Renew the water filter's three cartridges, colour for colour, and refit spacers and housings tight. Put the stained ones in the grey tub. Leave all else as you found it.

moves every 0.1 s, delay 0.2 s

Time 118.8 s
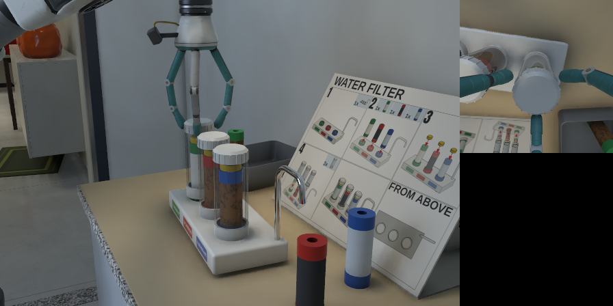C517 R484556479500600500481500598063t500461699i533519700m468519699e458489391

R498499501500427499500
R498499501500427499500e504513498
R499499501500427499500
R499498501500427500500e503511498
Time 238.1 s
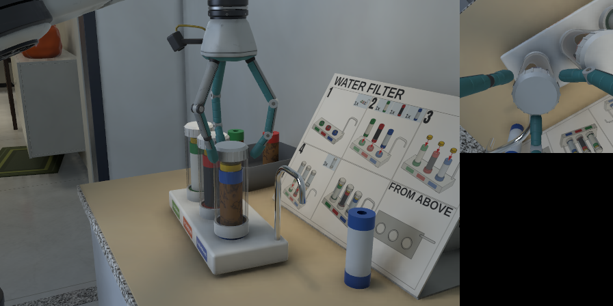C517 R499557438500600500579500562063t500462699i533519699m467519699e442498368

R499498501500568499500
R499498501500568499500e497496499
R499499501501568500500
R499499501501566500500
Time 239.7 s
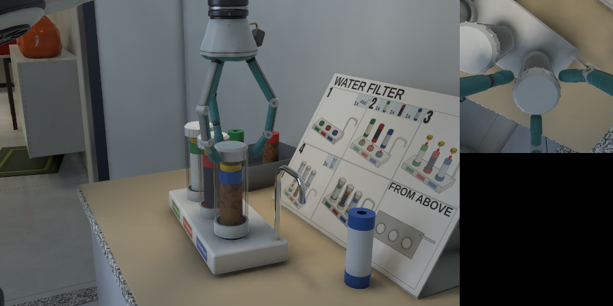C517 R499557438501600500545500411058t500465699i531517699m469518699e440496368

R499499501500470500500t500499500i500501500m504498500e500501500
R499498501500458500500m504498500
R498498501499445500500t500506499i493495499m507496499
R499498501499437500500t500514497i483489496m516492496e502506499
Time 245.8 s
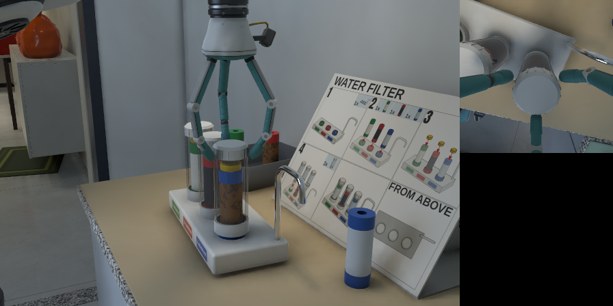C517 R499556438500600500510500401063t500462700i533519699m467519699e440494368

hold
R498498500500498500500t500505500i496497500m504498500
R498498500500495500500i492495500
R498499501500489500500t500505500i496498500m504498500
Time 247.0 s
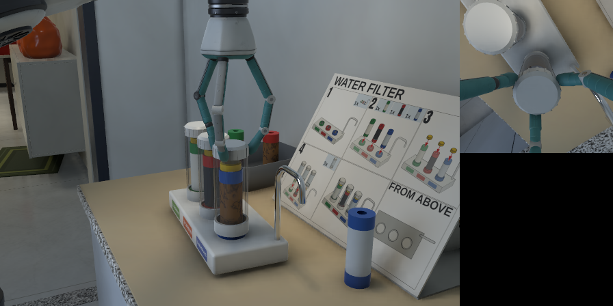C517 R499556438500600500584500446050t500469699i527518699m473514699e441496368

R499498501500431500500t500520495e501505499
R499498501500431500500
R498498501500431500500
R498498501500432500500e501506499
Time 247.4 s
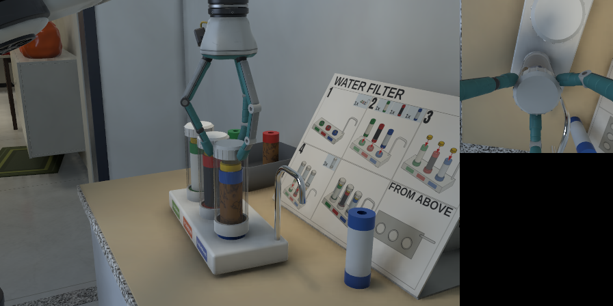C517 R499556438500600500599500517050t500469699i527518699m473514699e441498368

R498498502499432500500i475480491m527489492
R498498502499431500500
R498498502499431500500e501505499
R498498501500431500500
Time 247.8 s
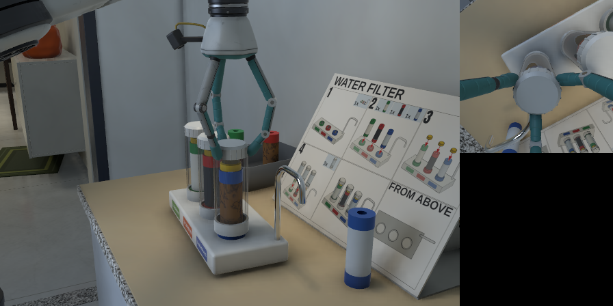C517 R499556438500600500544500590050t500469699i527518699m473515699e442499368

R497498501500431500500e500503499
R497498501499431500500m528490492
R497498501499431500500
R497498501499431500500e500503499
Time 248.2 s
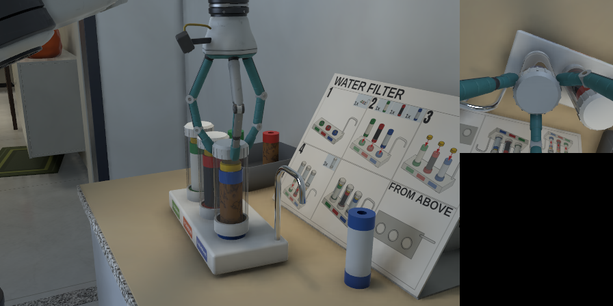C517 R499556438500600500473500596050t500469699i527518699m473515699e442500367

R497498501499431500500
R497497500499431500500
R497497500499431500500
R498496500500432500500e500503499
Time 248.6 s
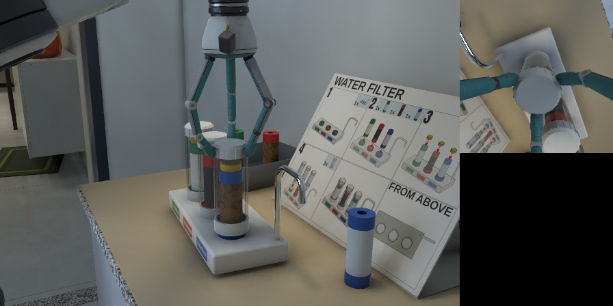C517 R499556438500600500406500534050t500469699i527517699m474515699e443501368

R498496500500433500500
R498496500500440500500t500519495i472483490m524488492
R499497501499451500500
R499497500500469500500
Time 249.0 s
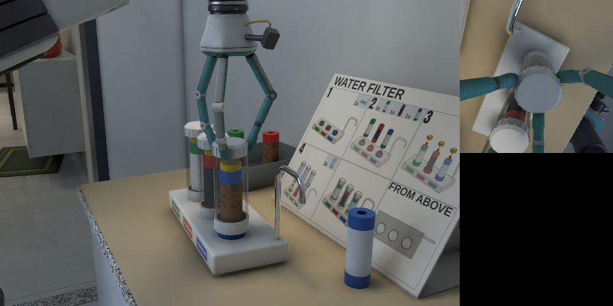C517 R499555438500600500410500456050t500470699i530516700m476517699e443502368

Ri471484490m522487492
hold
hold
hold
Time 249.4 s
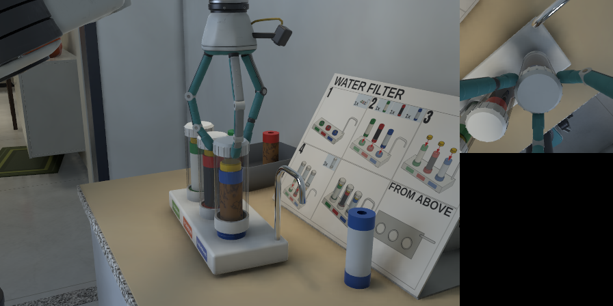C517 R499555438500600500426500433050t500470699i530517700m476516699e443503368

R498491501t501516496i474485492m520489494
R498481501t501515497i476487493m518490495
R498463502t501513497i477488493m517491495e501487505
R498449501t501512498i479488494m516492496e502479509
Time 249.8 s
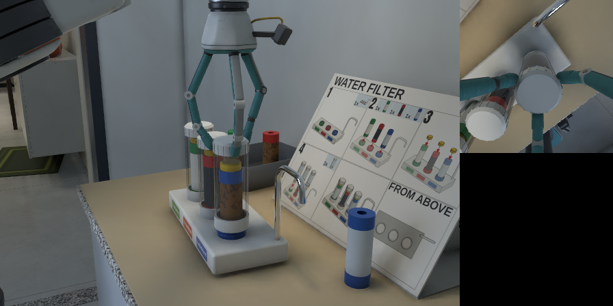C517 R499552438500600500425500433050t500470699i529517700m475516699e444502368

R498439501t501512498m515492496e503475512
R498437501t501511498i480489494m514492496e503475513
R498440501t501511497m514493496e503476514
R497447501t501511498i481490495e501478512
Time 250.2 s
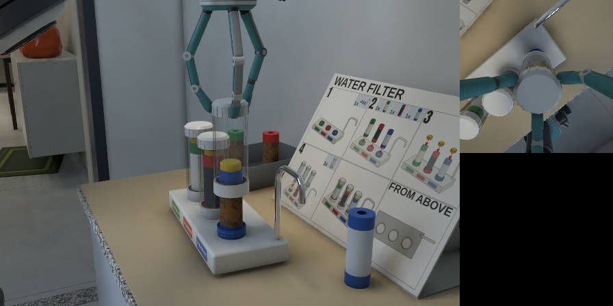C517 R499533438500600500425500433050t500469699i529517699m475516699e444494372

R490460498t501511498m514493496e495482505
R481473494t501511498e487486496
R468492489t501511498e480499483
R459509486t501511498m514494497e476513473
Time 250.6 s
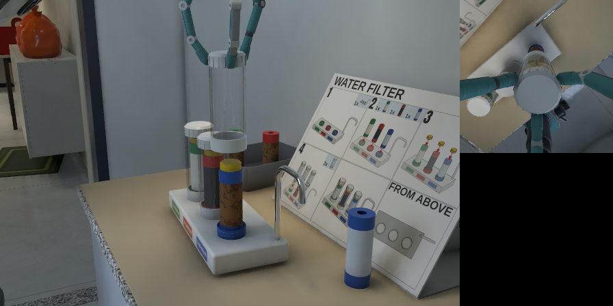C517 R496518437500600500425500433050t500469699i528518699m474516699e443486374

R456528484
R458541485
R464551488499501500500
R471556491
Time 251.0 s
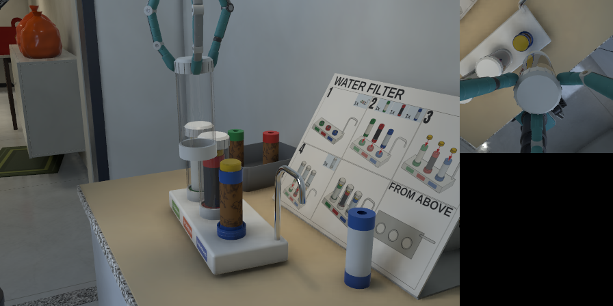C517 R484524432501600500425501433050t500469699i528518699m474516699e437490367

R478559494
R485560496
R490557498
R495552499
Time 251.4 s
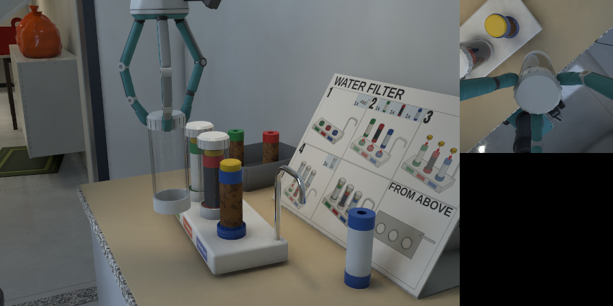C517 R474547428501600499425500434050t500469699i528518699m474516699e429508357

R497543500
R498534501
R498523501
R499514501
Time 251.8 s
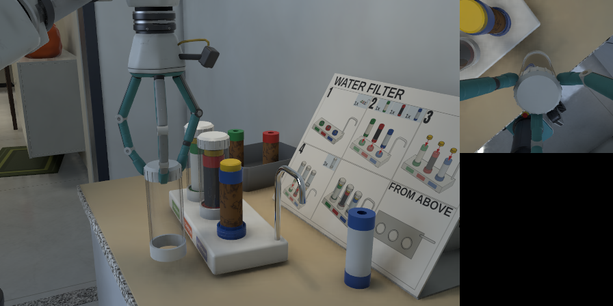C517 R473564428500600499425500434050t500469699i528518699m474516699e426516354

R499506501
hold
Rt501510498i483488495m514495496
hold
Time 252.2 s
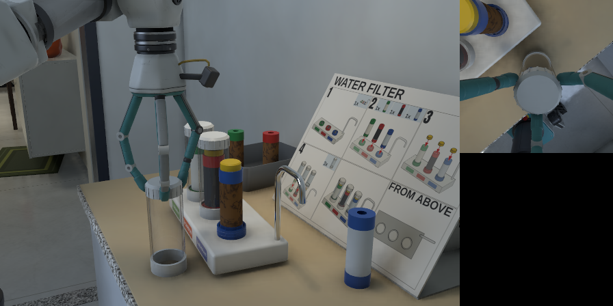C517 R473568428500600499425500434050t500469699i528518699m474516699e426517353

hold
R499499500501499500500t500505499i491495498m507497499
R499499500501498500500t500501500i499500500m499500500
R499498500500498500500t500499500i500501500
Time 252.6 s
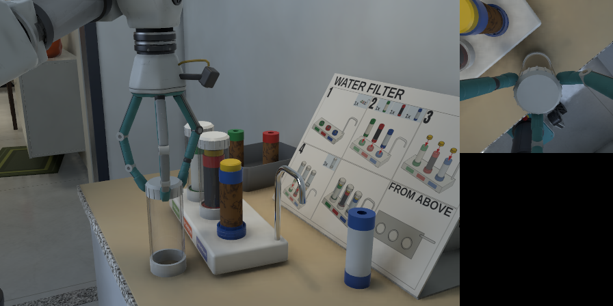C517 R473568428500600500425500434051t500469699i529517699m474516699e426518353

R499497501t500498500i501501500m498501500
R498491501t500498500i501501500
R499485501t500498500i502501500m498501500
R500478502t500496500i504501500m495502500
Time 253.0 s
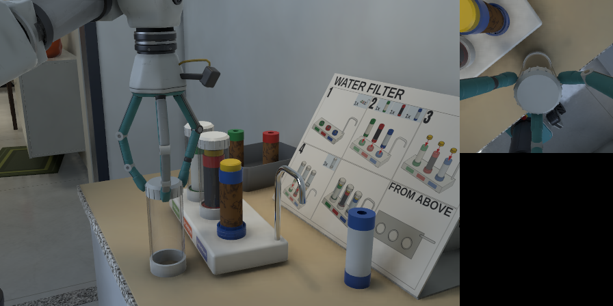C517 R473567428500600500426500433056t500467699i530519700m472517699e426517353

R504475504t500496500i502500500
R517474508e511479509
R530476512500501500500
R543480517
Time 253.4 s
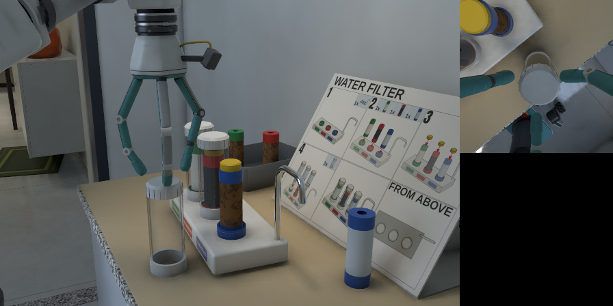C517 R474561429500600500426500433063t500463699i533520699m468519699e427515354

R548486519500502500500
R545494518
R538500516e520485519
R525505511e512491512
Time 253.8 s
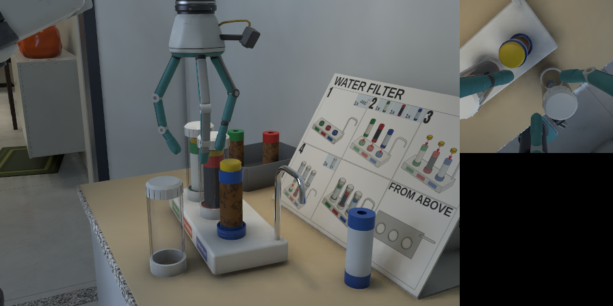C517 R489555434499600500425499434063t500462699i533520699m467519699e436504361

R514506506
R505504502
hold
R499500501
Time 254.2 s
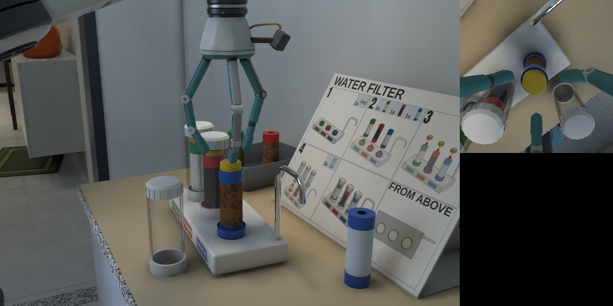C517 R499557437500600500425499434063t500462699i533520699m467519699e442499368

hold
hold
R499506502t500502500i498498500m502499500
R499514502t500504500i496497500m504498500
R499519502t500504500i496497500
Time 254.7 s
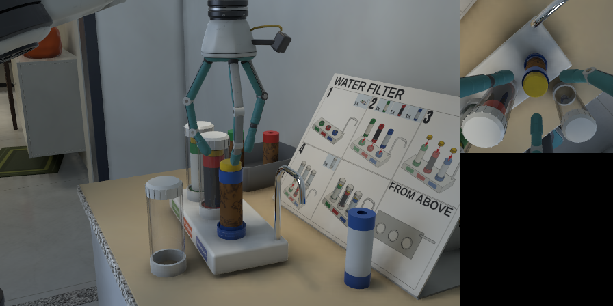C517 R499557438500600500425500434063t500462699i533519700m467519699e442500367

R499518501t500504500i496497500m504498500
R499513501t500504500i496498500m504498500
R498508500t500504500i495498500m504498500
R499504501t500504500i495498500m504497500
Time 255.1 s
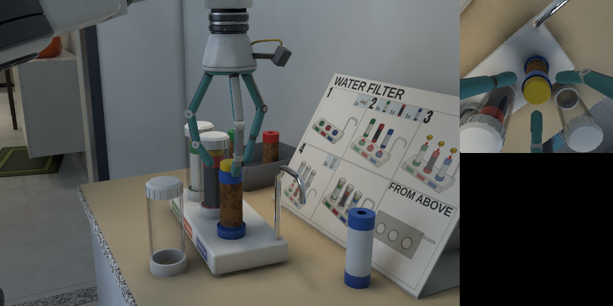C517 R499563438500600500425500434052t500467699i528516700m472517699e442502367

Rt500504500i496497500m504497500
R499501501t500504500i496497500m503498500
Rt500504500i496497500m504498500
Rt500504500i495498500m504498500
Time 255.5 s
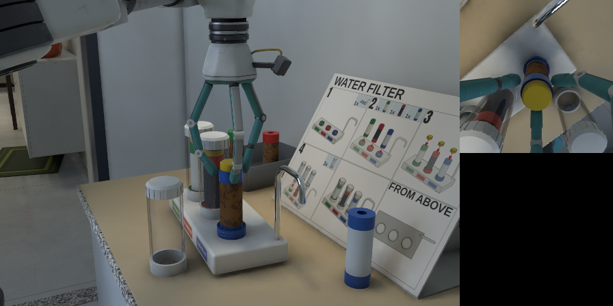C517 R499565438500600500425500434040t500473699i522513700m477513699e442503367

R498500501t500504500i499500500
Rt500502499i495497498m504498499
R499498501t500507498i488493496m510494497
R499491500t500512496i482489493m516490494
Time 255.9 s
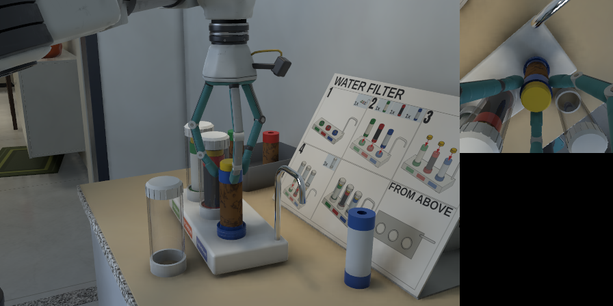C517 R499566438500600500425500434035t500476699i521512700m479513699e442503367

R499482500t500513496i482490494m517490494
R498472501
R499465502500501500500e500487504
R504464508500503500500e504483509
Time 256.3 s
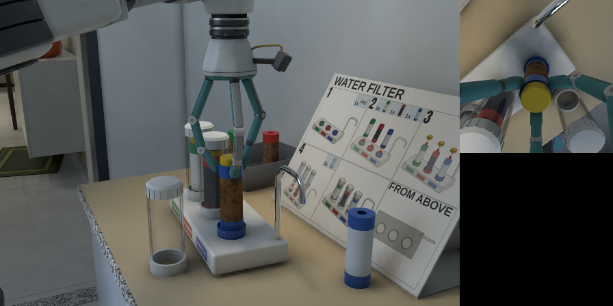C517 R499561438500600500425500434033t500477698i519511699m480512699e442502367

R510467515500506500500e510478517
R519471529500510500500
R526474541500514500500
R528478551500518499500
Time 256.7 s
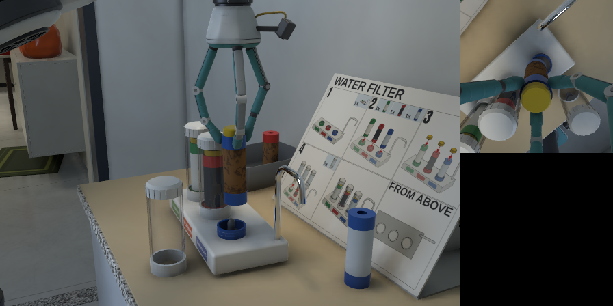C517 R503550442500600500421500439033t500477698i519511699m480512699e445494373

R526482557500521499500e527472551
R522485560500523499500
R519488561500524499500
R515491563500525499500e520482555
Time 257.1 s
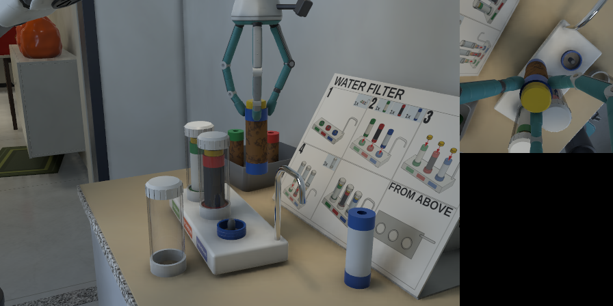C517 R512544461500600500408500460033t500477698i519511699m480512699e455483391

R511495564500526499500e517484555
R505498565500527500500e513487553
R501502564501527500500e512490553
R496507564501526499500e510494550
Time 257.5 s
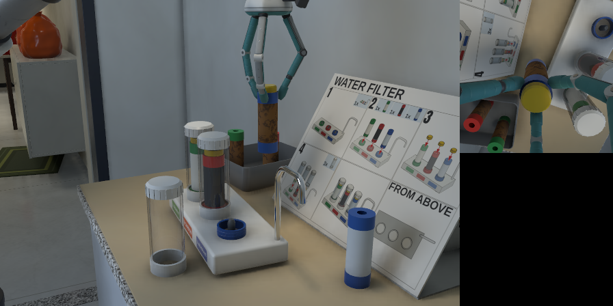C517 R517542484500600499400500491033t500477698i519511699m480512699e462477411

R492511563500525499500e508496550
R487517560500524499500i483489494m518491494e507499546
R485524557501523500500e506502543
R484534548501520500500e507507536
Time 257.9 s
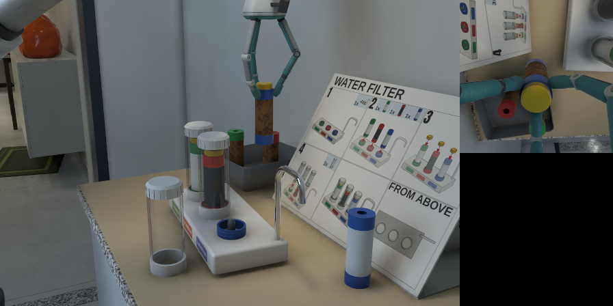C517 R516546506500600499402500522033t500477698i519511699m480512699e464474430

R485542539501517500500e507511527
R488548525500513499500e509516517
R493547513500508499500e509517508
R496541504501504500500e509517501
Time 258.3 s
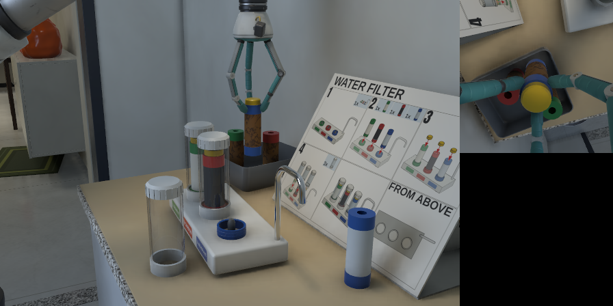C517 R511558520500600499409500541033t500477698i520511699m480512699e466476439

R498533501501502500500e507514499
R498523500i482491494m517490494e506512500
R498514500e504508501
R499507500
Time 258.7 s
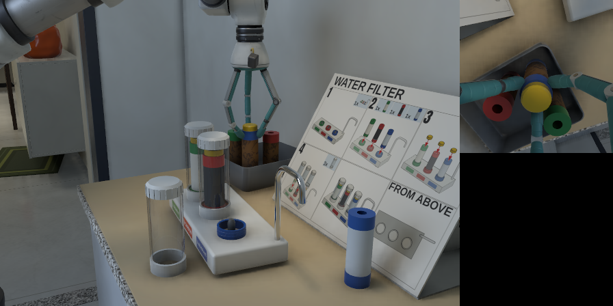C517 R510573522500600500411500546033t500477698i519511699m480512699e469481441

hold
hold
hold
R499500501500498500500t500508498i487493496m513492496
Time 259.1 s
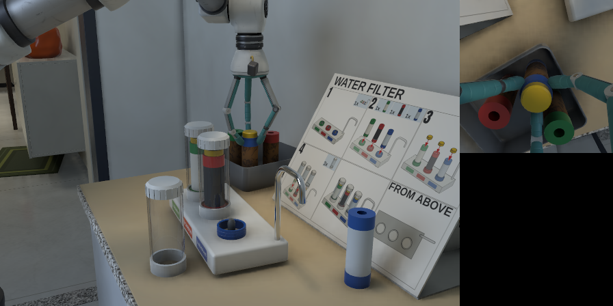C517 R510575522500600500411500546033t500477698i519511699m480512699e469482441

Rt500503499i495497499m504497499
R499499501500498500500t500499500i501500500m499500500
R499497501500498500500t500499500i501501500m499501500
R498491501t500499500i501501500m499501500
R498483500t500498500i502501500m498501500
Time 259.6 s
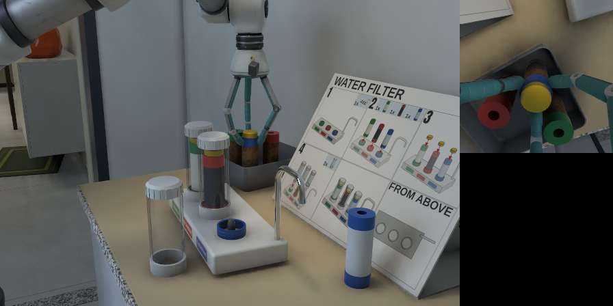C517 R510575522500600500410500545036t500476699i521512699m479512699e469482441

R499476497t500494500i506503500m495503500
R501474492t500491500i508505500m493504500e496491495
R506477477t500493501m494503500e496492483
R512480462e496494471
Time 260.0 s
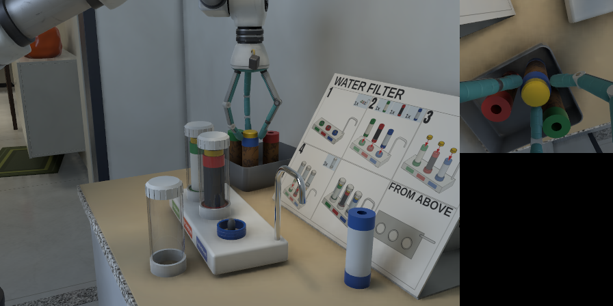C517 R510570521500600500410500544046t500471699i525514699m475515699e468480440

R516485448500501500500e498500462
R518489442i501500500e496502457
R519493440e496506457
R519495440e494506458
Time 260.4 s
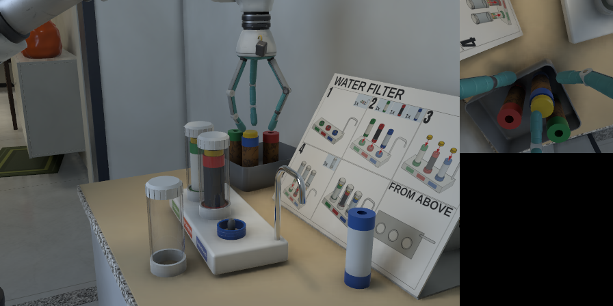C517 R515563507500600500410500544056t500465700i530517699m470517699e466478427

R519497439499501500500
R519498439
R519499440e494513464
R519500440e492511466
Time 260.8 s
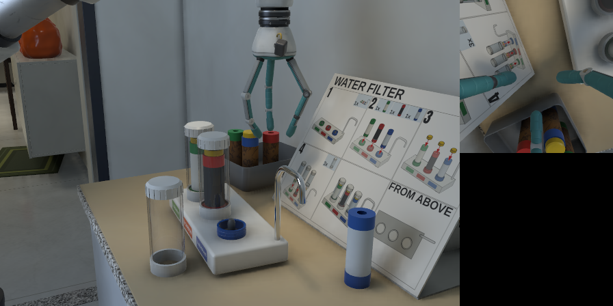C517 R522562486500600501411500545056t500465700i530517699m470517699e464481412

R519500440499501499500e492511469
R519501439e492511471
R519502439e493514473
R519503439500501500500e494514476
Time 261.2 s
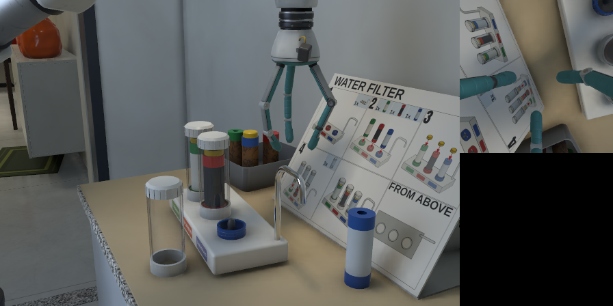C517 R530562464500600500411500545056t500465700i530517699m470517699e461484400

R519504440e496520477
R519504440e497524478
R519506440e499523482
R518506441499501500500e498519486
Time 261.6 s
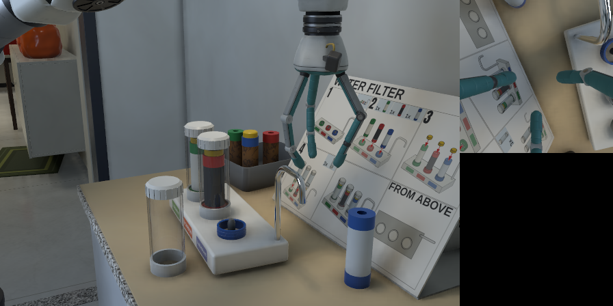C517 R537564442500600501411500546056t500465700i530517699m470517699e459490391

R516508448e499513492
R513508456
R509508469
R505506481
